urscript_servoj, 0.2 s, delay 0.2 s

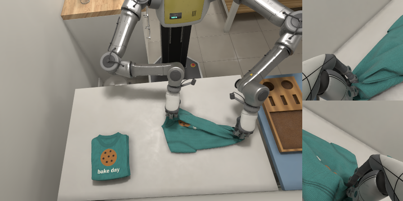R joints 58 41 -64 114 32 -98 92, 655 -123 62, 0 0 -100, 96 -29 0, 0, tips 19 50 132, 25 61 136, 6 57 134, -11 53 132. L joints 77 51 -91 91 53 -44 62, 773 179 33, 0 0 -100, -97 24 0, 0, tips 19 -52 131, 27 -63 136, 6 -61 134, -11 -56 131. Torso joints 651. Base. Camera 1007 -203 938, -45 -3 -89, 9 99 -8
servoj([1.0087, 0.7148, -1.1088, 1.9883, 0.5648, -1.7047, 1.6129]) # right
rq_move(255) # right
set_thumb([0.019, 0.050, 0.132]) # right
set_index([0.025, 0.061, 0.136]) # right
set_middle([0.006, 0.057, 0.134]) # right
set_ring([-0.011, 0.053, 0.132]) # right
servoj([1.3377, 0.8868, -1.5923, 1.5859, 0.9235, -0.7619, 1.0908]) # left
rq_move(255) # left
set_thumb([0.019, -0.052, 0.131]) # left
set_index([0.027, -0.063, 0.136]) # left
set_middle([0.006, -0.061, 0.134]) # left
set_ring([-0.011, -0.056, 0.131]) # left
set_torso([0.651])
set_base([0.000, 0.000, 0.0000])

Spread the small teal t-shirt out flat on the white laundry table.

servoj([0.9689, 0.7108, -1.1379, 1.9528, 0.5146, -1.6485, 1.6140]) # right
set_thumb([0.024, 0.085, 0.110]) # right
set_index([0.020, 0.034, 0.123]) # right
set_middle([0.006, 0.046, 0.128]) # right
servoj([1.3391, 0.8875, -1.5924, 1.5864, 0.9257, -0.7624, 1.0891]) # left
set_thumb([0.023, -0.085, 0.110]) # left
set_index([0.020, -0.037, 0.123]) # left
set_middle([0.006, -0.049, 0.129]) # left
set_base([0.000, 0.000, 0.0001])
